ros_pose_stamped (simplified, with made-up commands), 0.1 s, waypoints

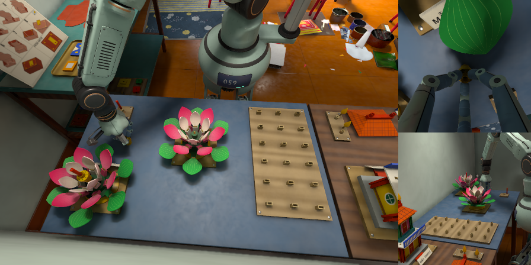R 369 -415 34, 0 0 -100, -82 -57 0, 14, tips 0 -13 147, 13 8 148, -14 8 147. Base. Camera 687 -99 652, -50 -5 -86, -7 100 -1
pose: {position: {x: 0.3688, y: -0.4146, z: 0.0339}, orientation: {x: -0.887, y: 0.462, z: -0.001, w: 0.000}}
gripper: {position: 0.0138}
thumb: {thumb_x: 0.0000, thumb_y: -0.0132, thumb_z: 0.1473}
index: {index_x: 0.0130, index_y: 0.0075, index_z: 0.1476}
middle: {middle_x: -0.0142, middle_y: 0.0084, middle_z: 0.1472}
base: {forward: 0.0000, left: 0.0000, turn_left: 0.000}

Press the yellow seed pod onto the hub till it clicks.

pose: {position: {x: 0.3685, y: -0.4144, z: 0.0337}, orientation: {x: -0.888, y: 0.460, z: 0.000, w: 0.001}}
gripper: {position: 0.0000}
thumb: {thumb_x: 0.0000, thumb_y: -0.0018, thumb_z: 0.1402}
index: {index_x: -0.0025, index_y: -0.0015, index_z: 0.1370}
middle: {middle_x: 0.0007, middle_y: -0.0001, middle_z: 0.1376}
base: {forward: -0.0003, left: -0.0001, turn_left: 0.001}
